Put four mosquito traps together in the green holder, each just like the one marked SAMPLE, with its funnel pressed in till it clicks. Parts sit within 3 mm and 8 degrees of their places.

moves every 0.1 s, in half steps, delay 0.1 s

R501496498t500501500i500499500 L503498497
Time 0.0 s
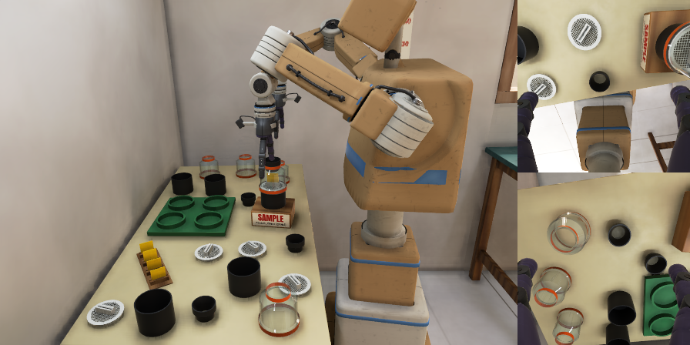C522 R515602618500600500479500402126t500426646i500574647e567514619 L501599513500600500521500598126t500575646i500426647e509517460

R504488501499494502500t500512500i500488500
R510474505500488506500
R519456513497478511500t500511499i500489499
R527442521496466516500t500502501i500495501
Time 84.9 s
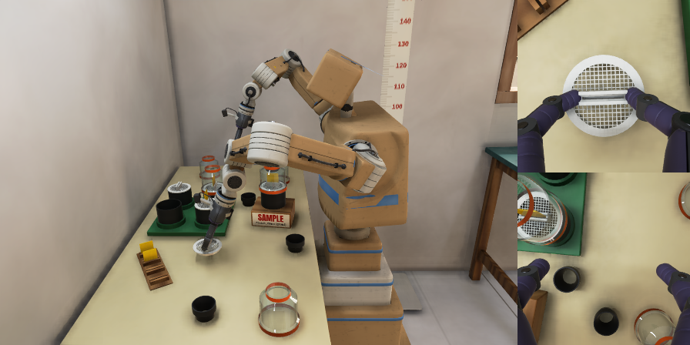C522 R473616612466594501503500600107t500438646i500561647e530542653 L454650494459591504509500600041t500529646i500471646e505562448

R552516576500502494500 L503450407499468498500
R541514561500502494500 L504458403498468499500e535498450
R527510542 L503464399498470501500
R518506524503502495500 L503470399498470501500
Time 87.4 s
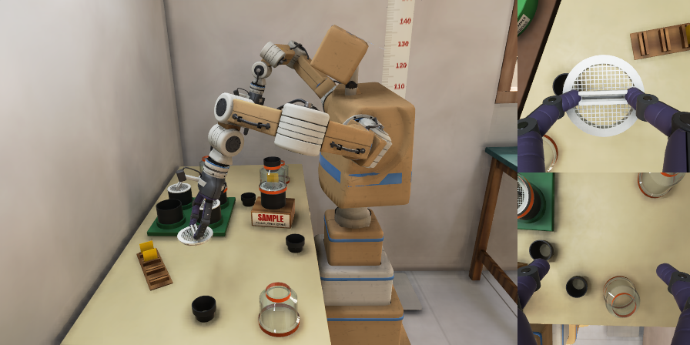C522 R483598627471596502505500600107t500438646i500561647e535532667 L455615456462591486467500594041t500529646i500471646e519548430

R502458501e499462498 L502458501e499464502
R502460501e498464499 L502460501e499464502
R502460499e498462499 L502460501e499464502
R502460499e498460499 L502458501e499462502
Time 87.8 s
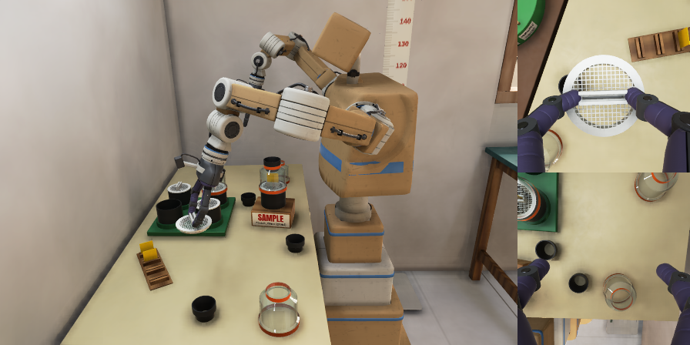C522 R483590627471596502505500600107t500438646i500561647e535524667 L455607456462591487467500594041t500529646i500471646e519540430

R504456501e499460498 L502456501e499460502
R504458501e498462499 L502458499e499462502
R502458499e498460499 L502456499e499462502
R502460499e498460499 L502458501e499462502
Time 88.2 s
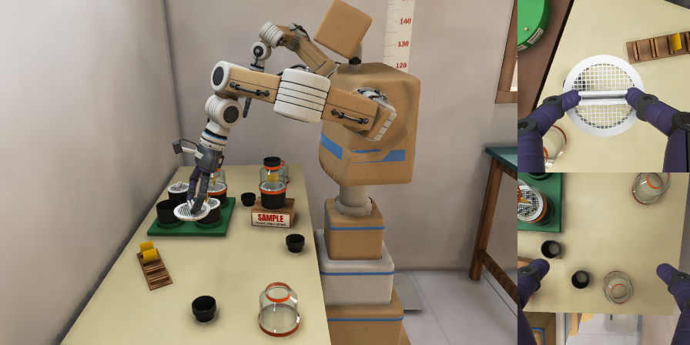C522 R483582627471596502505500600107t500438646i500561647e536517667 L455599456462591486467500594041t500529646i500471646e519534430

R502466501e496464499 L502466501e497464503
R502478501e494474500 L502478501e496474501
hold
hold
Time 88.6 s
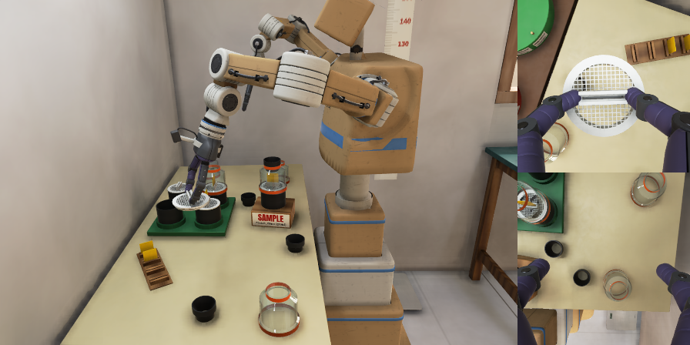C522 R483576627471596502505499600107t500438646i500561647e535509667 L454594456462591486467500594041t500529646i500471646e519526430

hold
hold
hold
B500500499
B499499494
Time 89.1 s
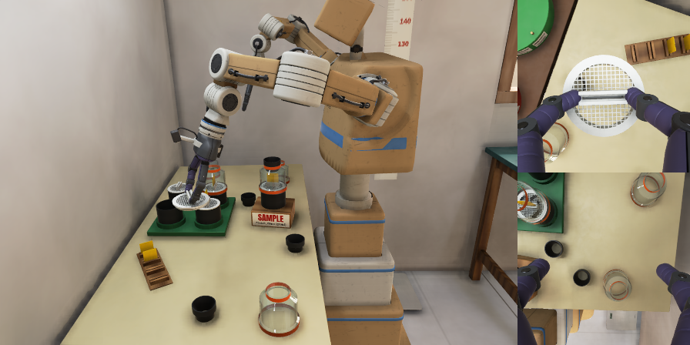C522 R483576627471596502505499600107t500438646i500561647e535509667 L454594456462591486467500594041t500529646i500471646e519526430

B498499484
B497499473
B496499462
B495499452
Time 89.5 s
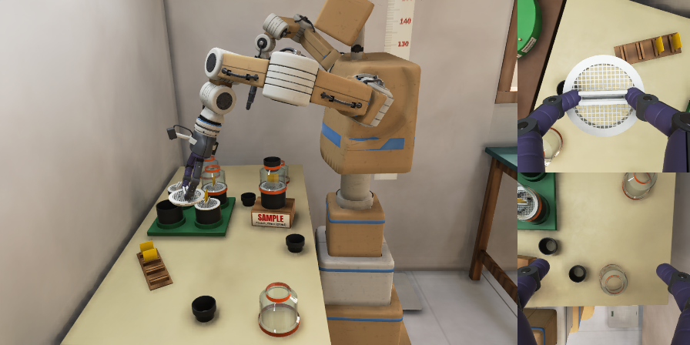C522 R490576634471596504513499599107t500438646i500561647e546509670 L449594466461591490474500597041t500529646i500471646e511526435

B494499442
B493499435
B493499429
B492498425
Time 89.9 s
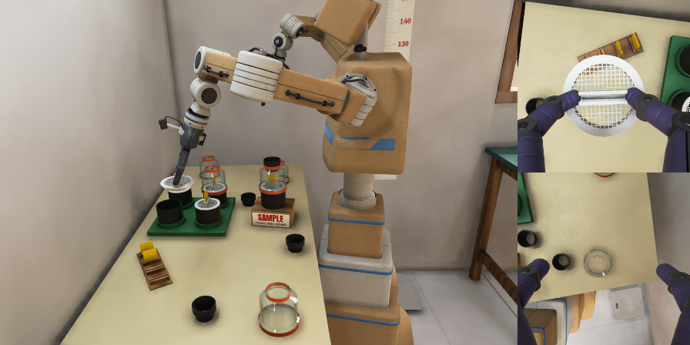C522 R511576649472596510531500595107t500438646i500561647e572509674 L438594492460591497493500600041t500529646i500471646e493526450

B492498422
B492498422
B492498424
B492499427
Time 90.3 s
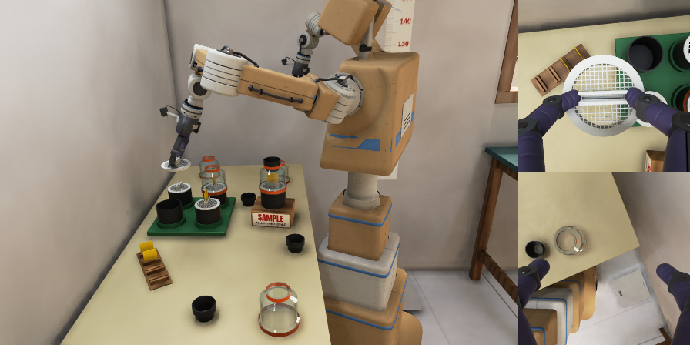C522 R539576662475596516553500585107t500438646i500561647e605509672 L432594526460592506516500599041t500529646i500471646e476526472

B492499430
B493498437
B495499447
B496499456
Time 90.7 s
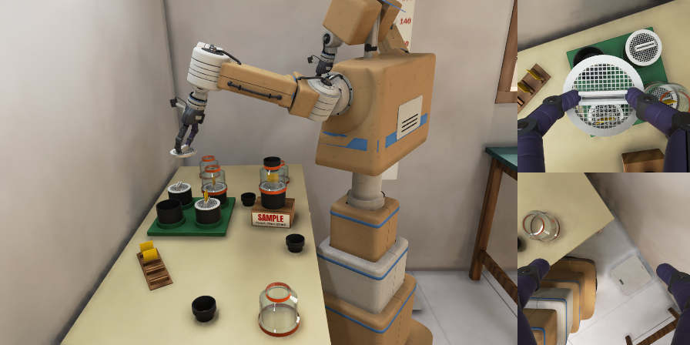C522 R565576668479596520568500574107t500438646i500561647e631509665 L434593554462591514535500594041t500529646i500471646e466526493

B496499466
B497499478
B499500489
hold
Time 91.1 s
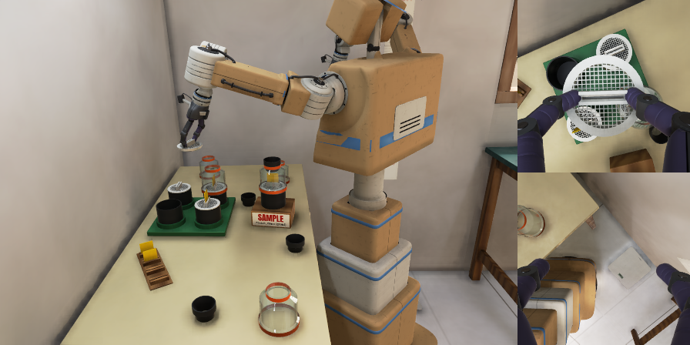C522 R575576668480596522573500568107t500438646i500561647e640509660 L436593565463591517542500591041t500529646i500471646e463526502

hold
hold
hold
L498508492500496500500
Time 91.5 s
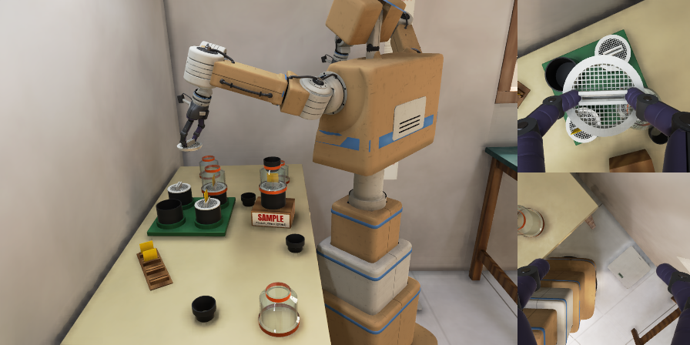C522 R574576668480596522573499568107t500438646i500561647e640509660 L435594565463591517542500591041t500529646i500471646e463526502

L489522485500492500500e499502498
L478538475500492500500e495516491
L470550469501490502500
L464564463501486502500
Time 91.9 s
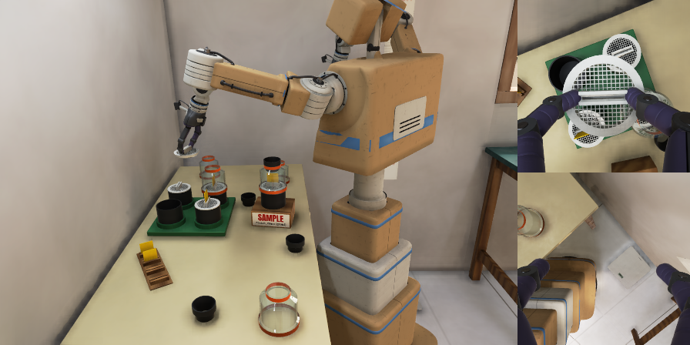C522 R574576668480596522573500568107t500438646i500561647e640509660 L430602561462591514536500593041t500529646i500471646e462530499

L462572459500484500500
L460576458502484499500
L460576458502482501500
L463578461501480502500
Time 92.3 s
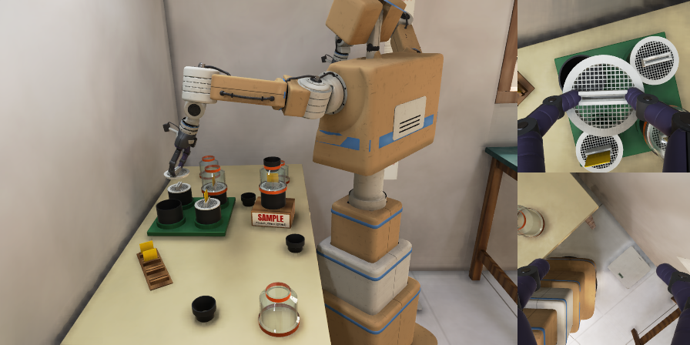C522 R574576668480596522573499568107t500438646i500561647e640509660 L421619552461592509523500597041t500529646i500471646e461539496

L469574466501480502500
L477564473501482502500
L487548483501484502500
L493532492501490502500t500488497i500521494
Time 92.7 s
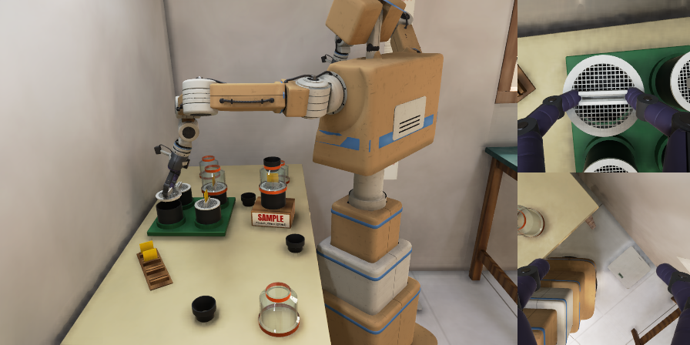C522 R574576668480596522573499568107t500438646i500561647e640509660 L415634546460591503509500600041t500529646i500471646e460546497

L501516498
L504504499
hold
hold
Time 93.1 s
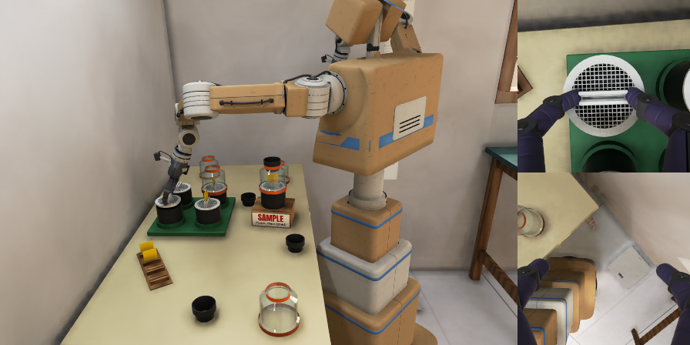C522 R574576668480596522573499568107t500438646i500561647e640509660 L415637545459591503508500600041t500529646i500471646e460547498

hold
L501498502500498500500
L501502504
L501504504
L502506501501500498500
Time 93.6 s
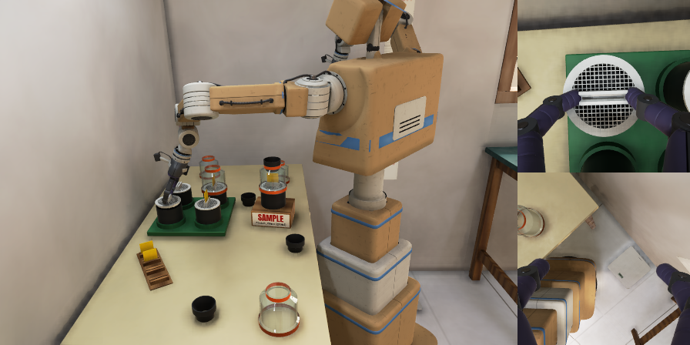C522 R574576668480596522573499568107t500438646i500561647e640509660 L415638546459591503507500600041t500529646i500471646e460548499

L502508499
L502508499500500500500
L504506499
L504504499
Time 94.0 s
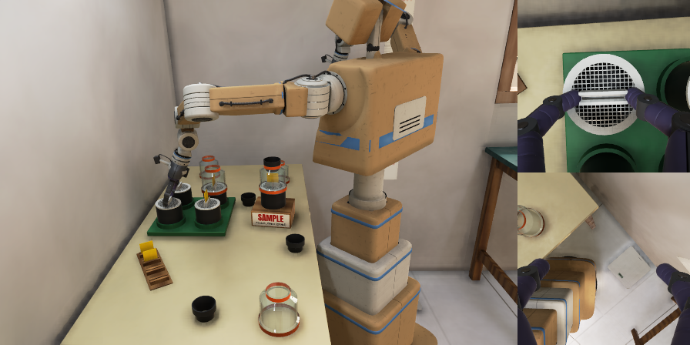C522 R574576668480596522573499568107t500438646i500561647e640509660 L415640546460592503507500600041t500529646i500471646e460549500

L502504499
hold
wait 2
Lt500493499i500510498
L503498497t500501500i500501500
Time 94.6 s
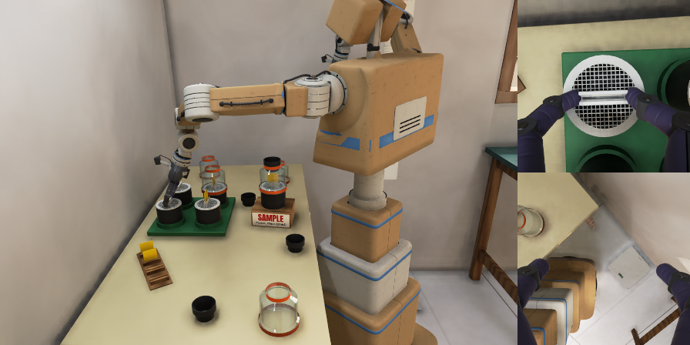C522 R574576668480596522573499568107t500438646i500561647e640509660 L415640546460592503507500600042t500529646i500471646e460549500

Lt500502500i500498500
L501496498t500504500i500496500
L502488499t500510500i500489500
L501478498500498500500t500511500i500488500
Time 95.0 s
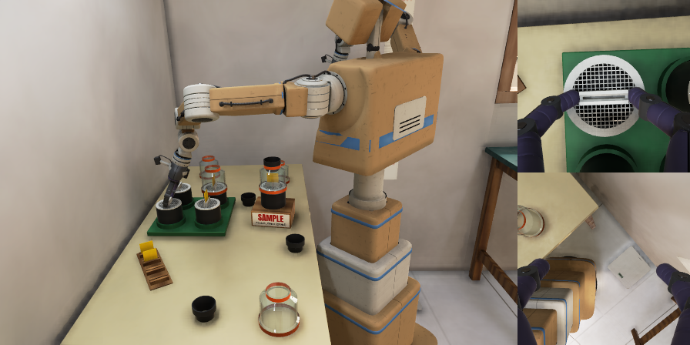C522 R574576668480596522573499568107t500438646i500561647e640509660 L415640546460592503507500600051t500534646i500467646e460549499

L502464487503494495500t500508500i500492500e502480493
L499456471505488490500t500492500i500507500e502472480
L496466439506482486500t500488500i500512500e504486459
L493484408505478482500t500488500i500512500
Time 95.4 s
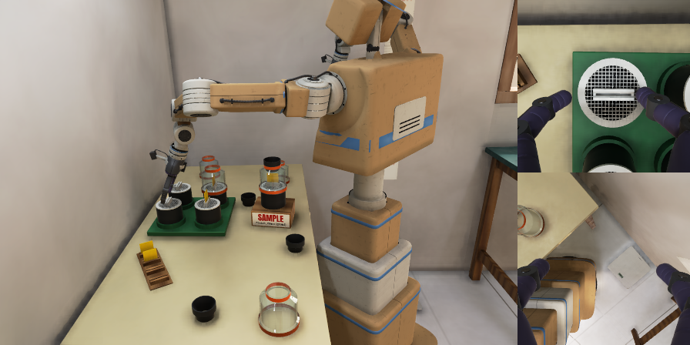C522 R574576668480596522573500568107t500438646i500561647e640509660 L414633539466594503499497600052t500534646i500465647e460545493

L491502394504476480500t500488500i500512500
L489514395504476480500t500488500i500512500
L490524399504476480500t500489500i500512500
L492530398502474480500t500497499i500504499
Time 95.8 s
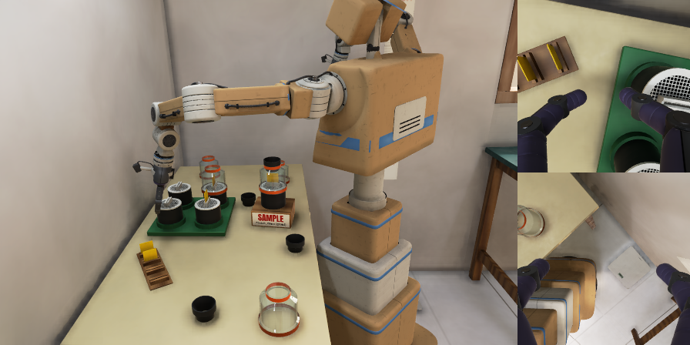C522 R574576668480596522573499568107t500438646i500561647e640509660 L412636517480598502480494598024t500520646i500479647e463547482

L493536402502474480500t500493498i500511497
L492538406500476481500t500498499i500503499
L493538423499478484500t500493498i500509497
L495536443500480487500t500501501i500499502
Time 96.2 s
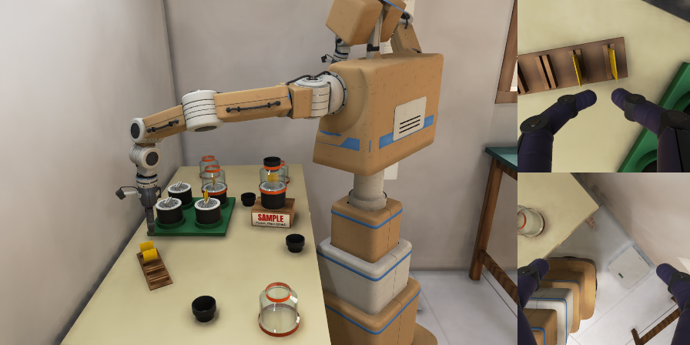C522 R574576668480596522573499568107t500438646i500561647e640509660 L411645497495600501462497592013t500515645i500486645e462552483

L498526465499484490500t500498500i500503500
L501516483498490494500t500503501i500496502
L503506495499496498500t500502501i500498501
L504498499500498500500
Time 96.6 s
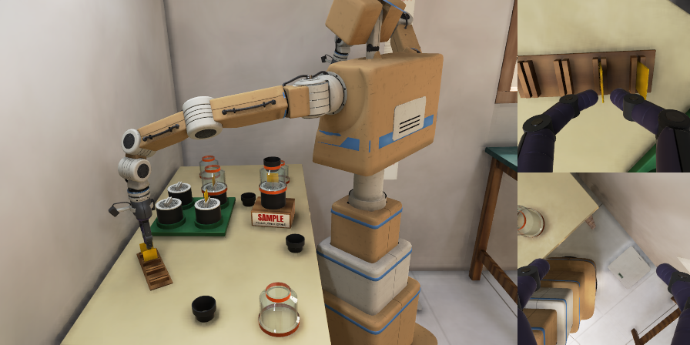C522 R574576668480596522573499568107t500438646i500561647e640509660 L410650492500600500454500589014t500516645i500485646e461557490

hold
hold
hold
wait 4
L506506500
